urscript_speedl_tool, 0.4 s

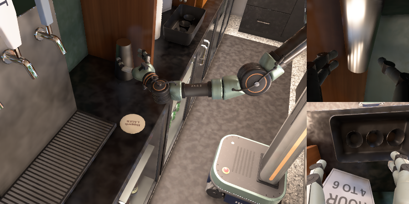R 213 601 1408, 0 100 0, -39 0 -92, 126, tips 0 -75 146, 12 74 147, -12 74 147. L -62 656 894, -53 0 85, -85 0 -53, 80, tips 0 49 145, 12 -48 147, -12 -48 147. Camera 783, 4 71 70, 100 -5 0

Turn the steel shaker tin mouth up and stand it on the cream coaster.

speedl(in_tool([0.001, 0.000, 0.000, 0.00, 0.00, 0.00]), a=5) # right
rq_move(0) # right
set_thumb([0.000, 0.000, 0.000]) # right
set_index([0.000, 0.000, 0.000]) # right
set_middle([0.000, 0.000, 0.000]) # right
speedl(in_tool([0.001, 0.000, 0.050, -0.01, 0.00, 0.00]), a=5) # left
rq_move(92) # left
set_thumb([0.000, 0.000, 0.000]) # left
set_index([0.000, 0.000, 0.000]) # left
set_middle([0.000, 0.000, 0.000]) # left
